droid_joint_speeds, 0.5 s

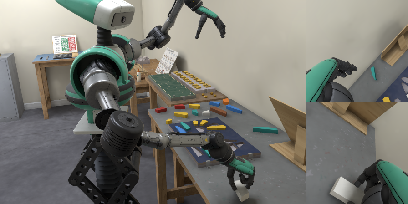R joints 45 67 -70 104 38 -42 49, 493 -294 892, 3 0 -100, 100 8 3, 18, tips 15 23 124, 15 69 126, 7 43 69, -10 40 61, -21 40 56. L joints 100 48 -53 105 75 -108 48, 456 195 1358, 0 0 -100, -100 0 0, 96, tips 15 12 123, 21 -106 124, 4 -106 125, -13 -107 122, -28 -104 102. Torso joints 365. Base. Camera 233 -1201 1522, -4 95 -32, 100 2 -5

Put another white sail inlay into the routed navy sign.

[0.14, -0.41, -0.05, 0.14, -0.21, -0.43, 0.19, 0.97, 0.000, 0.000, 0.000, 0.000, 0.000, 0.000, 0.000, 0.000, -0.004, 0.000, 0.002, -0.002, -0.002, 0.000, -0.002, 0.00, 0.00, 0.00, 0.00, 0.00, 0.00, 0.00, 0.00, 0.000, 0.000, 0.000, 0.000, 0.000, 0.000, 0.000, 0.000, 0.000, 0.000, 0.000, 0.000, 0.000, 0.000, 0.000, 0.000, 0.000, 0.000, 0.000]
